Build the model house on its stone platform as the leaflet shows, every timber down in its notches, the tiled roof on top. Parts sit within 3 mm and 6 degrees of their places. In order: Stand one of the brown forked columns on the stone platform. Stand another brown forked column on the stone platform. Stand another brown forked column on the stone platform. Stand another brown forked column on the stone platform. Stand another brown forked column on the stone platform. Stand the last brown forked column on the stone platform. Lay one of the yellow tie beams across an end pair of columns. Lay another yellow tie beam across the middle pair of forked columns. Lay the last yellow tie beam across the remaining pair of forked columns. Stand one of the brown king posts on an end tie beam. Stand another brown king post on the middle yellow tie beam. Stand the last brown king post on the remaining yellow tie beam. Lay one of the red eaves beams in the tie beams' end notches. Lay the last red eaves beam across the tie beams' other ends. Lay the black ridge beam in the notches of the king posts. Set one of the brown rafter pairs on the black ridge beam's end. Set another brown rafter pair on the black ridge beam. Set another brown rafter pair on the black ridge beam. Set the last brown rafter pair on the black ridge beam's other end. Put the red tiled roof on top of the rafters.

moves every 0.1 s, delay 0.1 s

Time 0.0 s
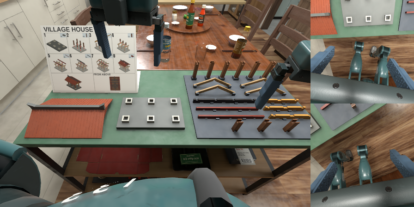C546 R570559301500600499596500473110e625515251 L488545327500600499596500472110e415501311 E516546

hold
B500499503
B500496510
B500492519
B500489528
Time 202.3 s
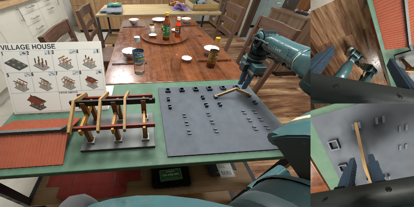C543 R605609395501600499508499400026e599547321 L390559281500600500548500588110e374516209 E474543

R500520500
R500520500
R500515500
R499510500
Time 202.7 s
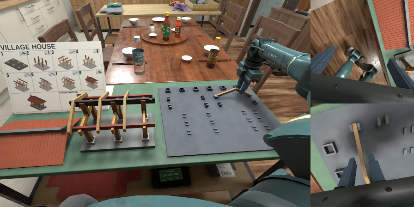C543 R605617394502600499509499400026e597550321 L390559281500600500548500588110e374516208 E474543

R499505500
R500502500
hold
R500500500500500500474
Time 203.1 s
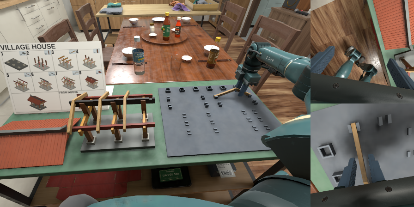C543 R605619395502600499509499400026e597551321 L390559281500600500548500588110e374516209 E474543

hold
hold
hold
hold
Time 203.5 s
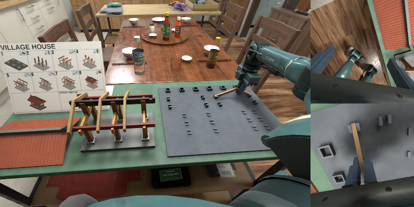C543 R605619395502600499509499400007e597551321 L390559281500600500548500588110e374516209 E474543

hold
R500498500
R500490500
R500480500
R500470500
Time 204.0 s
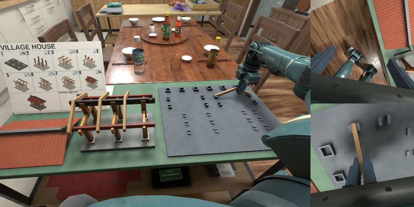C543 R605616395502600499508499400007e598549321 L390559281500600500548500588110e374516208 E474543

R500464500
R500465500
R500469500
R501477500
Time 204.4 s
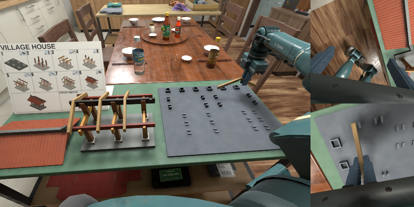C543 R605601395502600499508499400007e600544320 L390559281500600500548500588110e374516209 E474543

R500485500e500492501
R500493500e500494501
R500498500
hold
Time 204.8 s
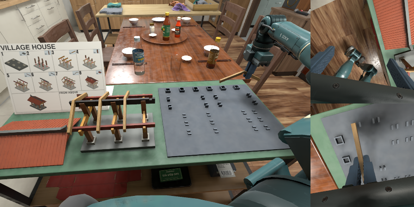C543 R605595395502600499508499400007e600542320 L390559281500600500548500588110e374516209 E474543

hold
R491498497500498500500
R481496492500495500500
R471494488500490500500
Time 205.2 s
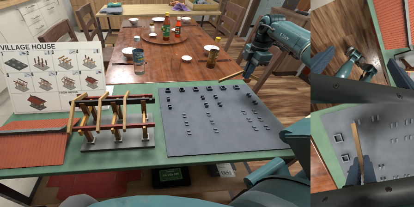C543 R601594393502600499512499401007e602542318 L390559281500600500548500588110e374516208 E474543

R464493485499485501500
R460493483499482501500
R459493483500482500500
R459493483500482500500
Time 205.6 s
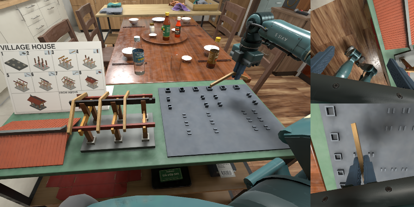C543 R584591386502600500537499407007e606541315 L390559281500600500548500588110e374516209 E474543

R459493483499482501500
R459493483499482501500
R459493484500482500500
R459492484500482500500
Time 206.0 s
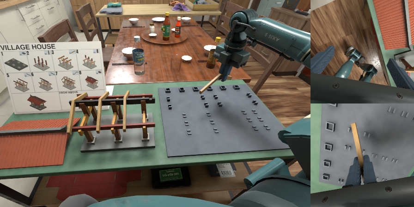C543 R566588379502600500561499421007e605541316 L390559281500600500548500588110e374516209 E474543

R459492483499482500500
R459493483499482500500e490496510
R459493484500482501500
R459493484500482501500
